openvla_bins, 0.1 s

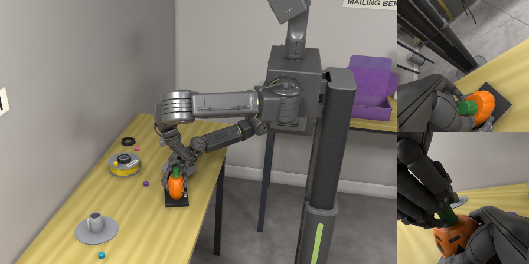R -85 202 1659, 9 83 -56, -99 4 -11, 52, tips 13 6 105, 19 71 105, 3 71 105, -10 69 102, -23 66 92. L -82 142 1629, -33 84 43, -94 -29 -16, 16, tips 13 -19 104, 13 -59 105, 5 -36 62, -8 -34 55, -18 -33 50. Base. Camera 1000, 2 -89 -46

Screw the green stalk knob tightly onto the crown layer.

128 128 128 128 128 128 119 128 128 128 128 128 128 128 128 128 128 128 128 128 128 128 128 128 128 129 89 107 52 128 128 128 128 128 128 128 128 128 128 128 128 128 128 128 128 128 128
